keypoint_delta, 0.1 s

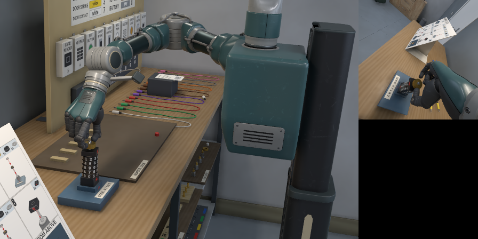R -192 470 1134, -2 100 -1, -30 -2 -95, 18, tips 17 24 106, 17 70 108, 6 44 74, -10 41 65, -22 40 58. Base. Camera 605, 2 32 95, 100 -6 0

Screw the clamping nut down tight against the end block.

R501501500485501497513501503t500500500i500500500m500500500r500499500l500500500 B500500500
